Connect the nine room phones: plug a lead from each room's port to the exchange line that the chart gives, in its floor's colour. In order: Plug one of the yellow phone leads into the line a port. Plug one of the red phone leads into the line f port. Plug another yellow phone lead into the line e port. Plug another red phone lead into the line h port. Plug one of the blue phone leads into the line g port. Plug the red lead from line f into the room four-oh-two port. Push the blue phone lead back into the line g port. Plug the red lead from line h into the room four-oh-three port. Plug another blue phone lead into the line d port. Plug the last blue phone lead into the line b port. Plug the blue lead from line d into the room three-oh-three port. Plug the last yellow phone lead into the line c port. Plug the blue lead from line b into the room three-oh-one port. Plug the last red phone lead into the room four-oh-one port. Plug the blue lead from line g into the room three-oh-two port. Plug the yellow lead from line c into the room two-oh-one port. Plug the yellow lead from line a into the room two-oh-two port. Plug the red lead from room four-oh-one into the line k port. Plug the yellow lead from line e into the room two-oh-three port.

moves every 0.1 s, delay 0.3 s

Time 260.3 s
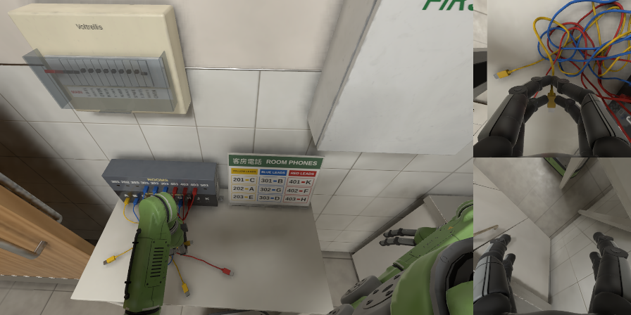C549 R631668296500600500428500570126t518426647i518574647m482574647r482426647e568632260 L440680311500600500464500593000t518503647i518494648m482487646r482511646e446635237

L453488509500473501500
L454489511499474501500
L455490513499473501500
L456491515500473501500
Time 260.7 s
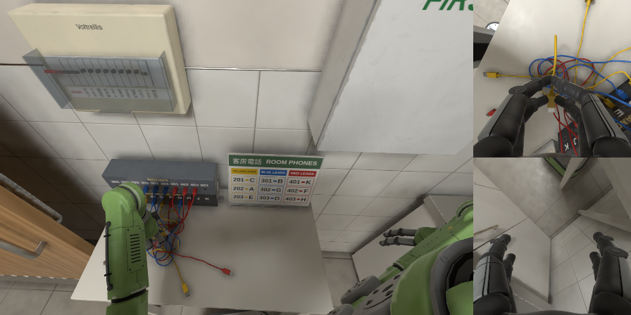C549 R631668296500600500428500570126t518426647i518574647m482574647r482426647e568632260 L420674315500600500430501572000t518503647i518494648m482487646r482511646e443633245

L458492519500475501500
L459491524500477501500
L462491528500479501500
L465491530500481501500
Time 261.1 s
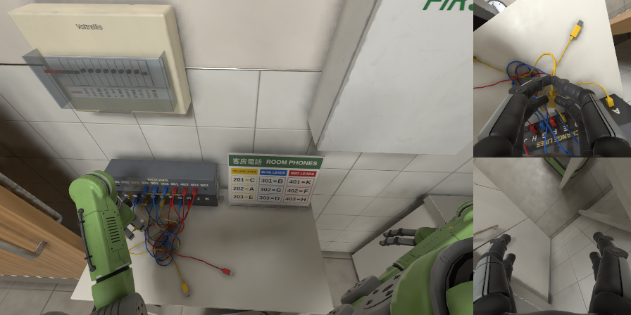C549 R631668296500600500428500570126t518426647i518574647m482574647r482426647e568632260 L404671321501600499410501544000t518503647i518494648m482487646r482511646e435630258

L472492531501486501500
L478493530501491501500
L485495527501495501500
L490496523501497501500
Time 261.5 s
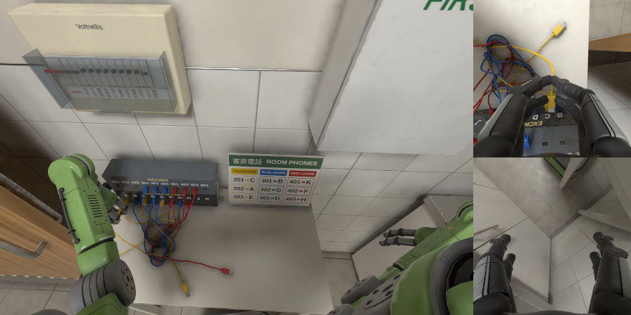C549 R631668296500600500428500570126t518426647i518574647m482574647r482426647e568632260 L388668333501600497401501515000t518503647i518494648m482487646r482511646e424625273

L494497517
L497498511
L499499505
hold
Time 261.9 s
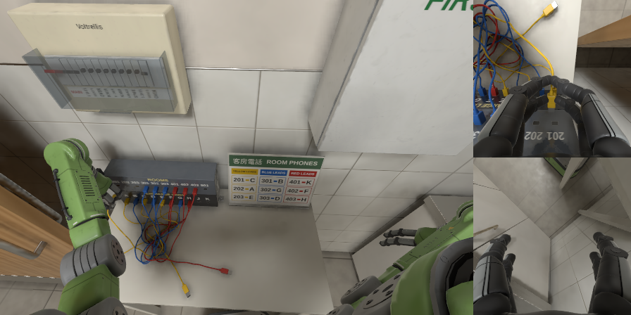C549 R631668296500600500428500570126t518426647i518574647m482574647r482426647e568632260 L381666345501600498400501507000t518503647i518494648m482487646r482511646e419621282

hold
hold
L500499499
hold
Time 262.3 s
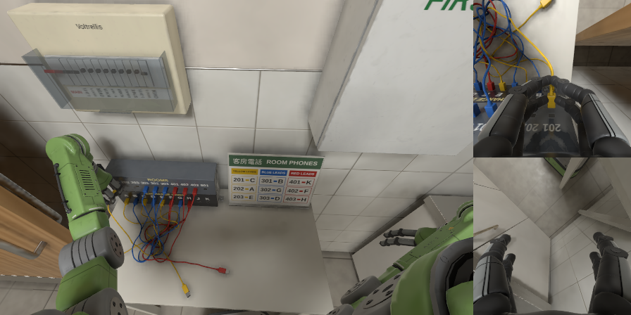C549 R631668296500600500428500570126t518426647i518574647m482574647r482426647e568632260 L381666347500600498400500507000t518503647i518494648m482487646r482511646e419621283

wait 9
L500499501
L500499504
L500499505
L500500505
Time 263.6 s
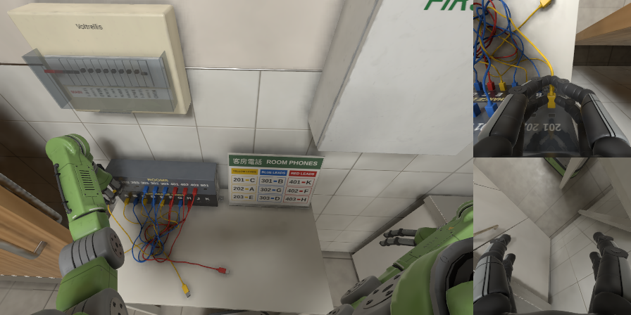C549 R631668296500600500428500570126t518426647i518574647m482574647r482426647e568632260 L381666347500600498400500507000t518503647i518494648m482487646r482511646e419620283

L501500505
L500498505
L500499504
L501499505501500500500
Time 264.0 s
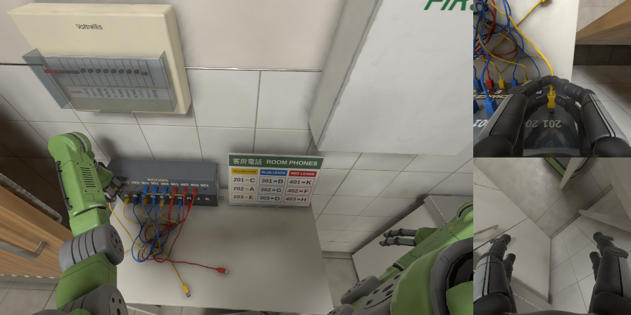C549 R631668296500600500428500570126t518426647i518574647m482574647r482426647e568632260 L381666350500600498400500507000t518503647i518494648m482487646r482511646e418619285

L501499507
L500499507
L501499507
L501499509
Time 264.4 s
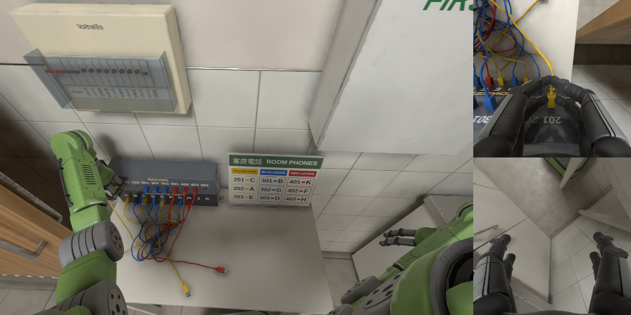C549 R631668296500600500428500570126t518426647i518574647m482574647r482426647e568632260 L381666352500600498400500507000t518503647i518494648m482487646r482511646e418619288

L500499509
L500499507
L500499505
L500499502
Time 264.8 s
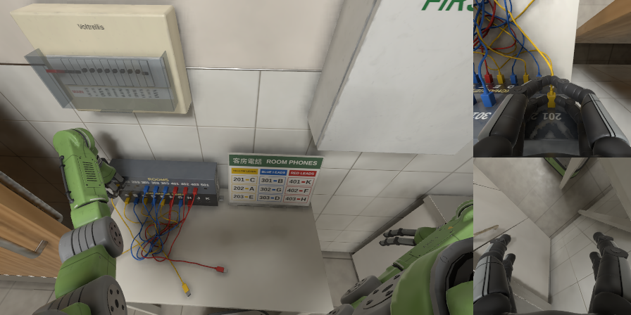C549 R631668296500600500428500570126t518426647i518574647m482574647r482426647e568633261 L381666354500600498400500507000t518503647i518494648m482487646r482511646e417618290

L500499501
L500499499
hold
L500499498
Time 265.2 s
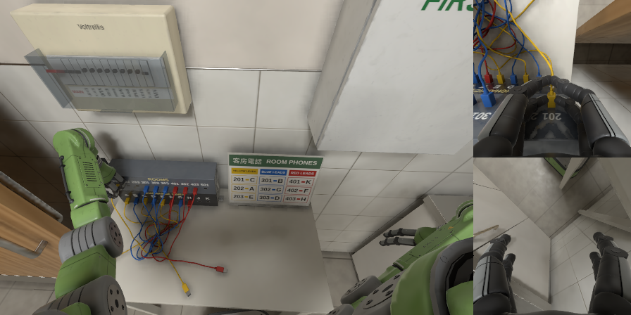C549 R631668296500600500428500570126t518426647i518574647m482574647r482426647e569633261 L381666354500600498400500507000t518503647i518494648m482487646r482511646e418618289

hold
hold
Li500545463
Lt500477485i500536474m500534480r500466480
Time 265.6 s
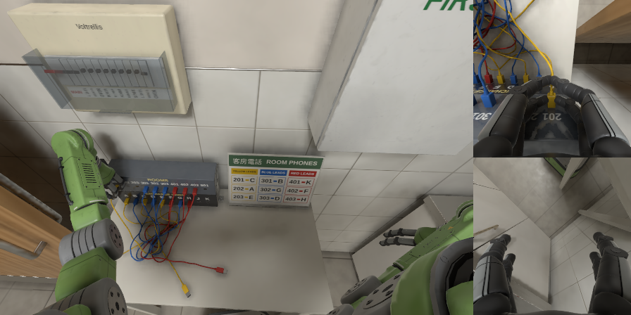C549 R631668296500600500428500570126t518426647i518574647m482574647r482426647e569632260 L381666353500600499400500507000t518503647i518494648m482487646r482511646e418618287

Lt500497495i500512490m500514493r500486493
Lt500513500i500491498m500497500r500504500
Lt500515501i500487499m500494501r500507501
Lm500494501r500507501
Li500493501
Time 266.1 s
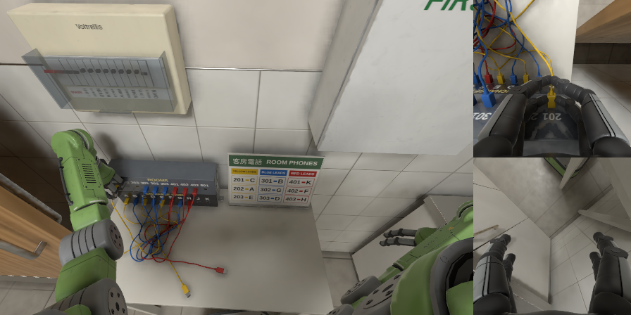C549 R631668296500600500428500570126t518426647i518574647m482574647r482426647e568632260 L381666353500600499400500507000t518505645i518494646m482487646r482512646e418618287

Lm500499500r500502500
L500499499
L500493498r500499500
L501487495500499500500
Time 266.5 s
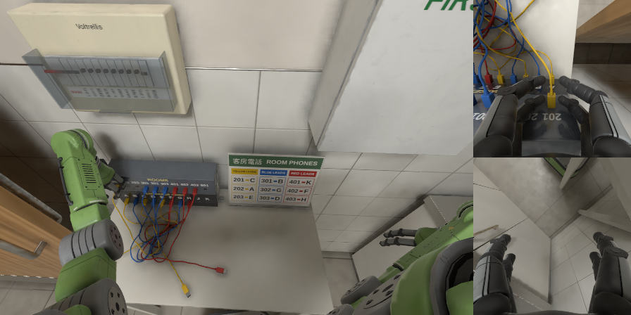C549 R631668296500600500428500570126t518426647i518574647m482574647r482426647e568632260 L381666353500600499400500507020t518518647i518482646m482481647r482519647e418618287

L501488485500495500500
L502494474500491500500
L504498470500483500500
L505500472500474500500
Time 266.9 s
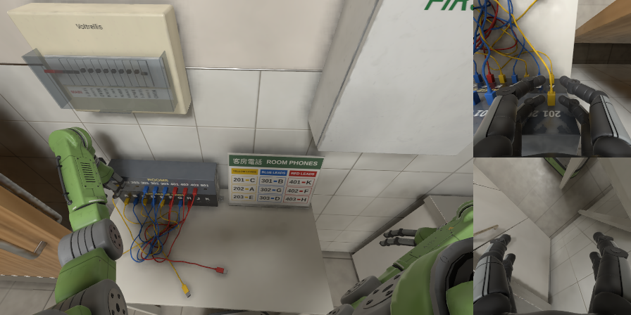C549 R631668296500600500428500570126t518426647i518574647m482574647r482426647e569632259 L382662351500600499400500506021t518519647i518482646m482481647r482519647e418618285

L505502475499468500500
L506504478499465499500
L506506481500464499500
L506507482500463499500
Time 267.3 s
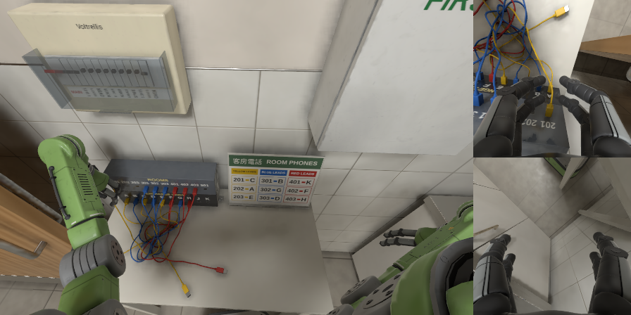C549 R631668296500600500428500570126t518426647i518574647m482574647r482426647e568632260 L383662340500600500403500476021t518519647i518482646m482481647r482518647e422624277

L505508482499463500500
L504509483499463500500
L504511484500464500500
L503511485500465500500
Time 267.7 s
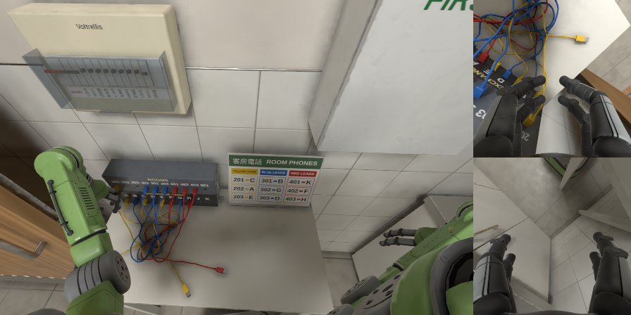C549 R631668296500600500428500570126t518426647i518574647m482574647r482426647e568632260 L386665331500600500435500424021t518519647i518482646m482481647r482518647e425629270

L503512485500465499500
L502512485500465499500
L501512484499466500500
L500512483499467500500
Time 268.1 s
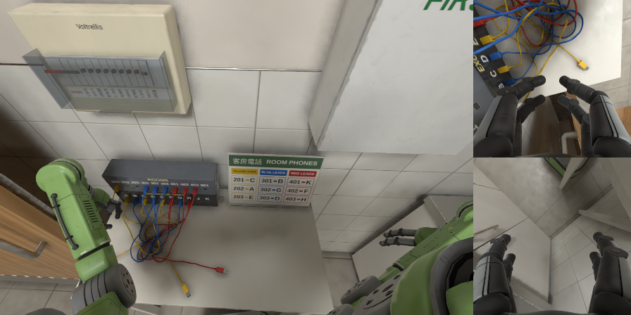C549 R631668296500600500428500570126t518426647i518574647m482574647r482426647e568632260 L388670325501600500483501402021t518519647i518482646m482481647r482518647e427635265

L500513482500469500500
L500514481500473500500
L501516479500480500500
L502519478500486500500
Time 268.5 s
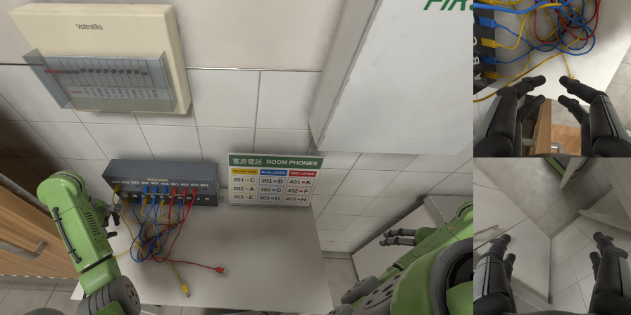C549 R631668296500600500428500570126t518426647i518574647m482574647r482426647e568632260 L388674319501600500526500404021t518519647i518482646m482481647r482518647e430640259

L501523481500493500500
L501527486
L500523493
L500516497
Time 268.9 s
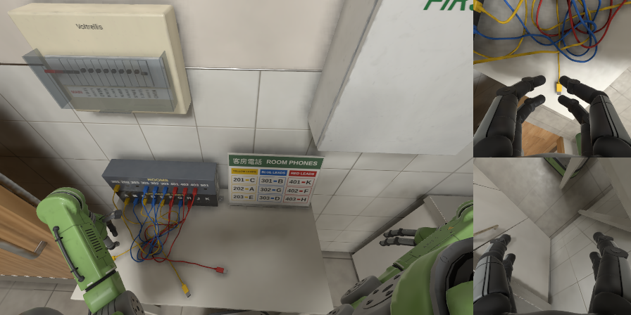C549 R631668296500600500428500570126t518426647i518574647m482574647r482426647e568632260 L388682310501600500552500414021t518519647i518482646m482481647r482518647e434646252

L500508499500500501500
hold
hold
hold
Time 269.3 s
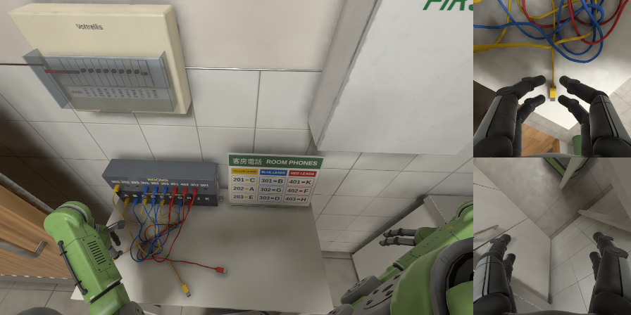C549 R631668296500600500428500570126t518426647i518574647m482574647r482426647e568632260 L389691308500600500552500415021t518519647i518482646m482481647r482518647e435647250

Le500491500
Le500491500
Le500491500
Le500491500
Le500491500
Le500491500
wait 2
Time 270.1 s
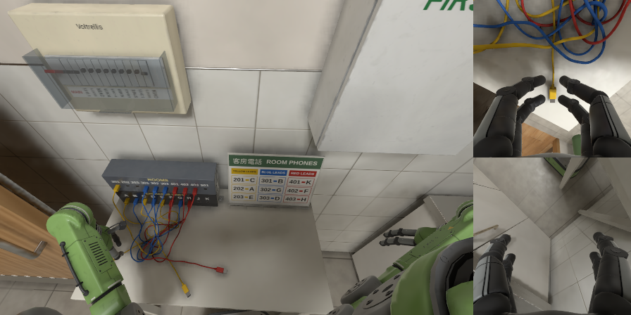C549 R631668296500600500428500570126t518426647i518574647m482574647r482426647e568632260 L389691308500600500552500415021t518519647i518482646m482481647r482518647e436647250

L499508498
L499516497
L500517497
L500512498
L500508499
L499505499t500496500i500502500m500503500r500496500
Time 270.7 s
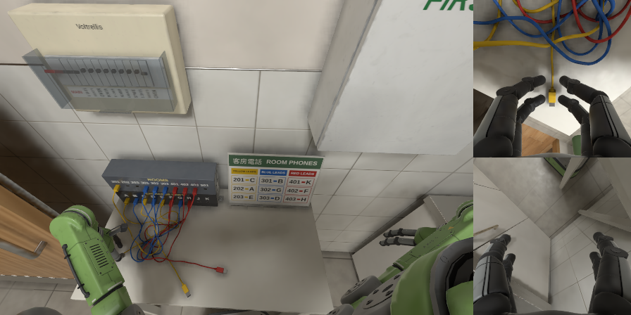C549 R631668296500600500428500570126t518426647i518574647m482574647r482426647e568632260 L389697307500600500552500415021t518519647i518482646m482481647r482518647e436648248

L500503499t500494500i500505500m500505500r500494500
Lt500494500
Lt500494500i500505500m500505500r500494500
Lt500494500i500505500m500501500r500499500
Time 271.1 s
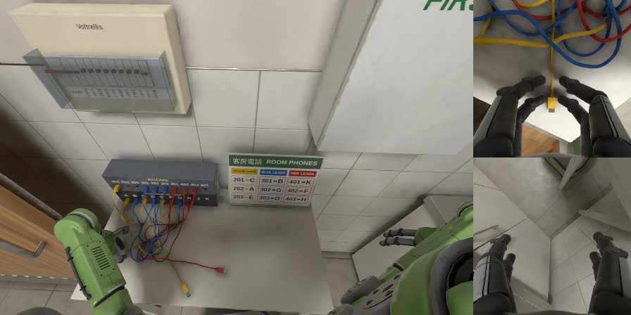C549 R631668296500600500428500570126t518426647i518574647m482574647r482426647e568632260 L389699307500600500552500415016t518515647i518484647m482483647r482516647e437648248

Lt500494499i500505500r500499499
Lt500494499i500505500m500500499
Lt500496500i500505500
Lt500497500i500505500
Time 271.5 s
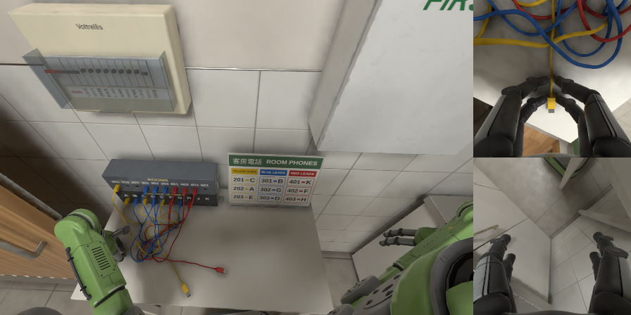C549 R631668296500600500428500570126t518426647i518574647m482574647r482426647e568632260 L389699307500600500552500415002t518508647i518490647m482485647r482514647e437648248

Lt500495500i500506500
Li500507499
Lt500498499i500504498r500498499
Lt500486492i500521489m500519493r500481492
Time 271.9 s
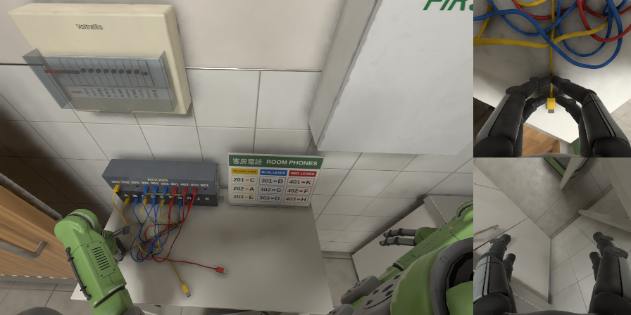C549 R631668296500600500428500570126t518426647i518574647m482574647r482426647e568632260 L389699307500600500552500415000t518505647i518492648m482484646r482514647e437648248

Lt500475483i500536475m500534481r500466480
Lt500468477i500545464m500543471r500457470
hold
Lr500459471
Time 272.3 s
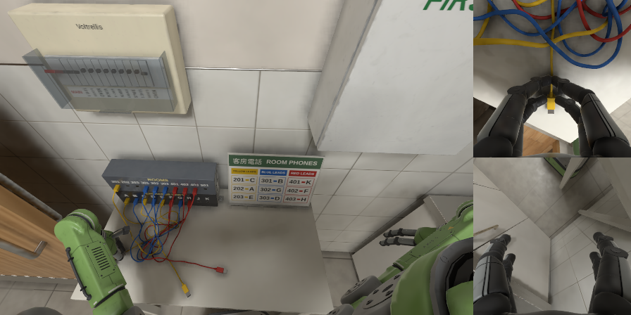C549 R631668296500600500428500570126t518426647i518574647m482574647r482426647e568632260 L389699307500600500552500415000t518503647i518494648m482486646r482511646e437648248

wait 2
L500492499
L500484499
L500477500
L500473500500500499500
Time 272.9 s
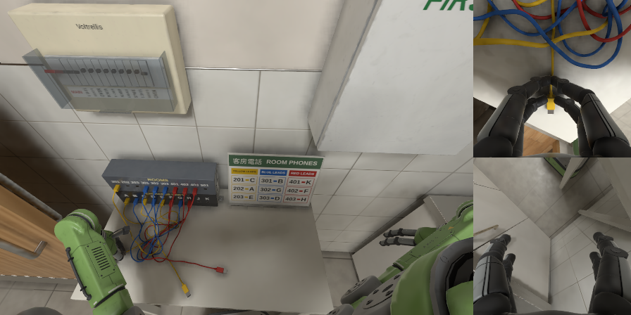C549 R631668296500600500428500570126t518426647i518574647m482574647r482426647e568632260 L389698307500600500552500415000t518503646i518493647m482486646r482510646e437648248

L500472501
L500473504
L501476510500502500500
L502479516500506500500
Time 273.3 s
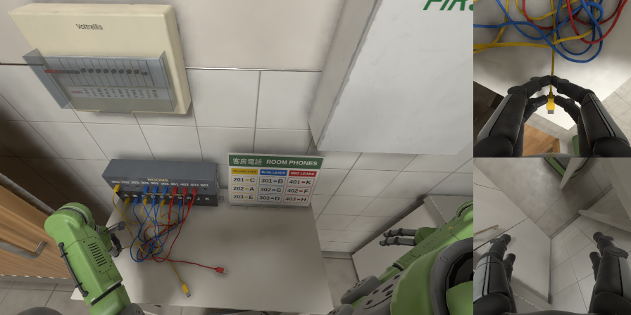C549 R631668296500600500428500570126t518426647i518574647m482574647r482426647e568632260 L389687307500600501552500415000t518502646i518493647m482486646r482510646e435647250

L504483517500513499500
L504485516500519499500
L504486514500524499500
L503486512500527500500
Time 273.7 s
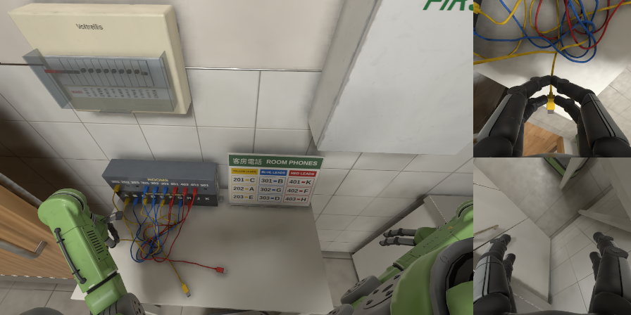C549 R631668296500600500428500570126t518426647i518574647m482574647r482426647e568632260 L390678313501600501543500410000t518502646i518493647m482486646r482510646e432643255

L502486510500528500500
L502487510500529500500
L501488510501531499500
L500488510501532499500
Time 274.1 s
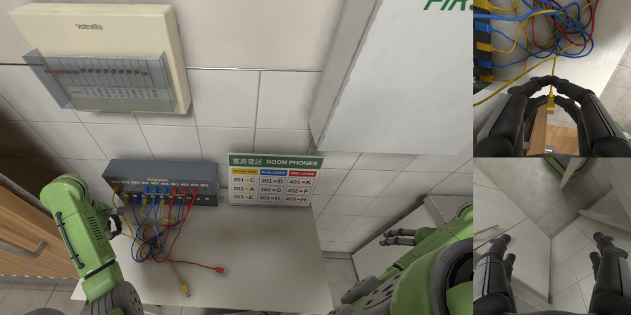C549 R631668296500600500428500570126t518426647i518574647m482574647r482426647e568632260 L391672319501600500506500400000t518502646i518493647m482486646r482510646e431637260

L500488510500531500500
L500488510500532500500
L499489510500532500500t500472481i500542468m500539475r500462474
L499491510501533500500t500479486i500534477m500532483r500469482
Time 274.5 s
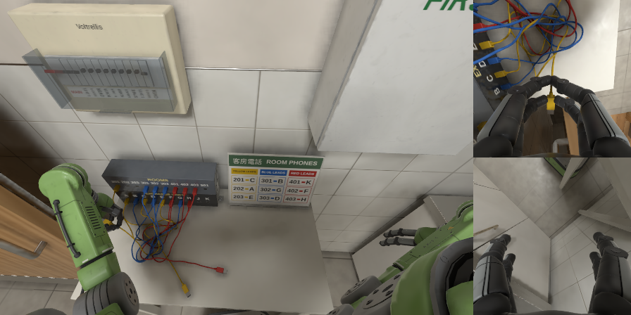C549 R631668296500600500428500570126t518426647i518574647m482574647r482426647e568632260 L392667324502600499460500408000t518502646i518493647m482486646r482510646e429631263

L499492512501533500500t500485491i500525485m500524489r500477489
L497494512500533500500t500492495i500515492m500514495r500487495
L497495514500533500500t500499498i500505497m500505499r500496499
L497496515500532500500t500499498
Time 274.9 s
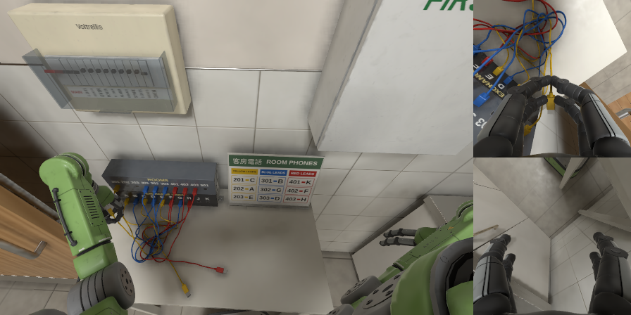C549 R631668296500600500428500570126t518426647i518574647m482574647r482426647e568632260 L392663329501600499421500438000t518503646i518493647m482486646r482511646e428626267

L497498517500530500500i500505498
L498500519501528500500
L500503521501521500500
L501506521501514500500
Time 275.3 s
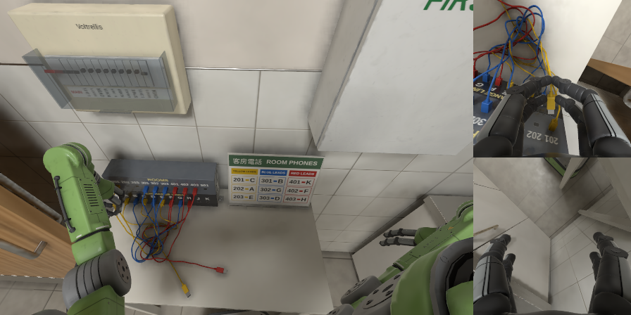C549 R631668296500600500428500570126t518426647i518574647m482574647r482426647e568632260 L390662336501600497402500482000t518505646i518493647m482485647r482512647e426621273

L501508515501507500500i500504498
L500508508t500498499
L500505503
L500501500500500501500
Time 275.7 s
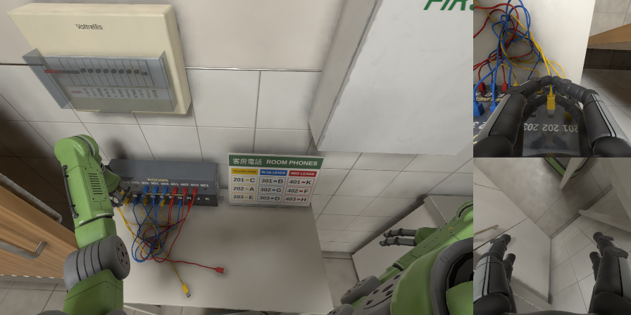C549 R631668296500600500428500570126t518426647i518574647m482574647r482426647e568632260 L391665345501600498400501506000t518505646i518493647m482485647r482512647e424620279

hold
hold
hold
hold
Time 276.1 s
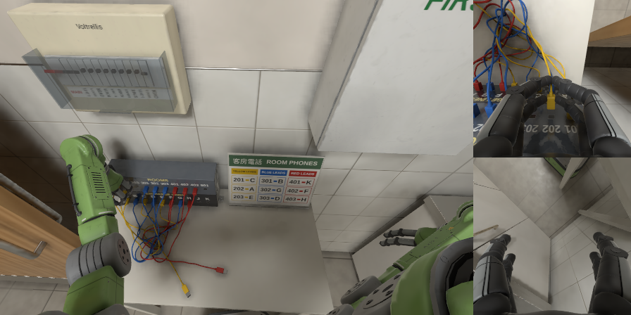C549 R631668296500600500428500570126t518426647i518574647m482574647r482426647e568632260 L391666346500600497400500506000t518506646i518493647m482485647r482512647e424620280

hold
L499499500
L499498502499500500500
L499498504498501500500
L499499505498501500500
L500500504
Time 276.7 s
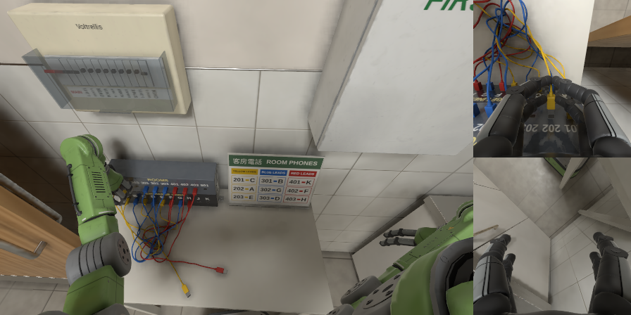C549 R631668296500600500428500570126t518426647i518574647m482574647r482426647e568632260 L390665347500600497400500506000t518506646i518493647m482485647r482512647e424619281

L500500503
L500499502
hold
hold
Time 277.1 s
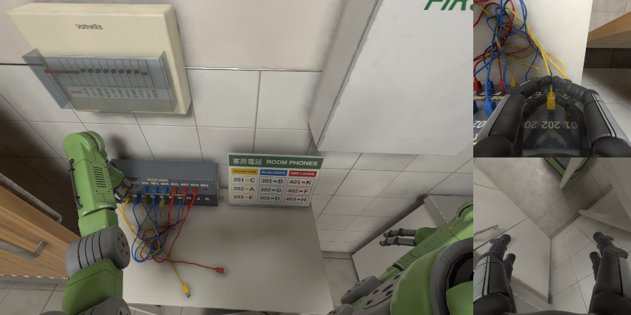C549 R631668296500600500428500570126t518426647i518574647m482574647r482426647e568632260 L390666349500600495400500507000t518506646i518493647m482485647r482512647e423618283

hold
L500500500501500500500
L500500499506500499500t500498498
L499501498510500499500
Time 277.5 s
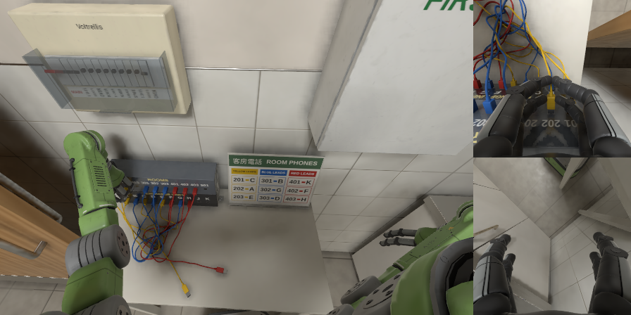C549 R631668296500600500428500570126t518426647i518574647m482574647r482426647e568632260 L390666349500600495400500507000t518506646i518493647m482485647r482512647e423618284

L499500497507500500500
L500499498503500500500t500497499i500504498
Lt500485494i500520489m500522490r500479490
Lt500474485i500535475m500536478r500464477
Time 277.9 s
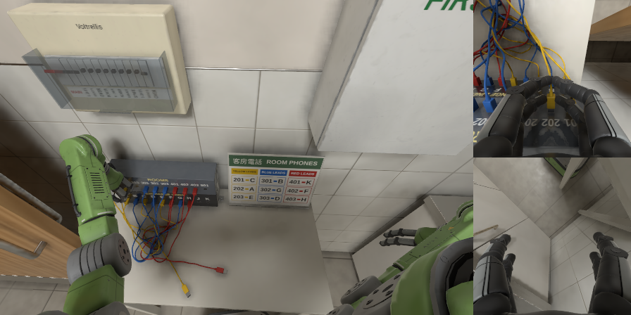C549 R631668296500600500428500570126t518426647i518574647m482574647r482426647e568632260 L390666349500600504400500507000t518506645i518493647m482485647r482512647e424622279

Lt500469480i500542467m500543470r500457469
Lm500542471
Li500543467
L500499501
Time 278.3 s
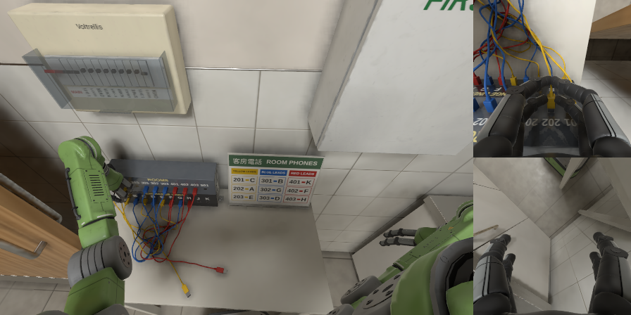C549 R631668296500600500428500570126t518426647i518574647m482574647r482426647e568632260 L390666349501600505400500507000t518503645i518494646m482487646r482511646e424622279

L500499503t500471481
L500499505
L500499506i500544466r500459470
L500499506t500470480i500545466
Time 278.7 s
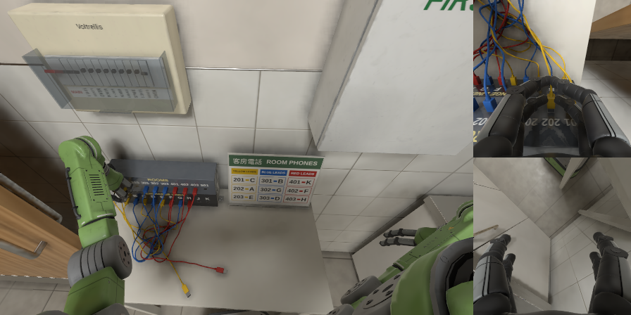C549 R631668296500600500428500570126t518426647i518574647m482574647r482426647e568632260 L390666350501600505400500507000t518502645i518493646m482487646r482511646e424622280

L500498507
L500499508
L500499509
L500499508i500546465
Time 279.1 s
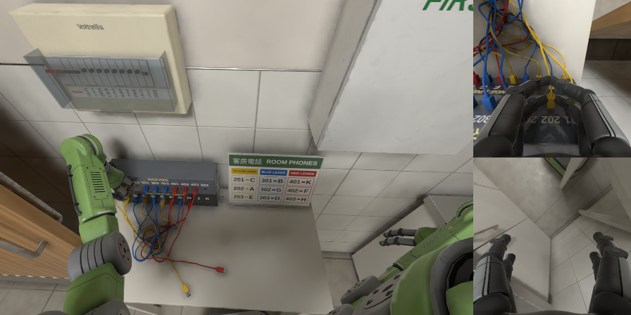C549 R631668296500600500428500570126t518426647i518574647m482574647r482426647e568633261 L390666352501600505400500507000t518501645i518492647m482486646r482511646e423621283

L500498507
L500498505
L500498503
L500499501
